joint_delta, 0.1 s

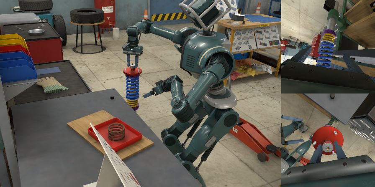R joints 102 44 -88 111 -79 96 7, 416 -160 983, 1 0 -100, 87 -50 1, 39. L joints 54 34 -94 138 7 -64 61, 319 -42 843, 50 -63 -59, 78 63 -1, 105. Torso joints 331. Base. Camera 680 1502 1602, -17 -88 -43, -98 18 2

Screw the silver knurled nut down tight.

R497500503499499502227500 B500500500
